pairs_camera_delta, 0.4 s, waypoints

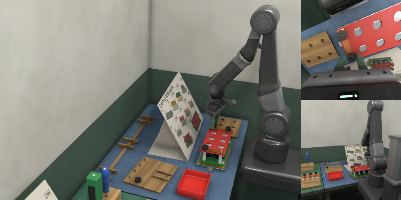R 307 118 1813, -1 90 43, -57 35 -74, 35. Base. Camera 1766, 2 -90 -43

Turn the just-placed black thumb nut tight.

position x=-1 y=+1 z=-1 rotation rx=+0.1 ry=-0.2 rz=+0.1 grip=-35 | base forward=+0 left=+0 turn_left=+0.0
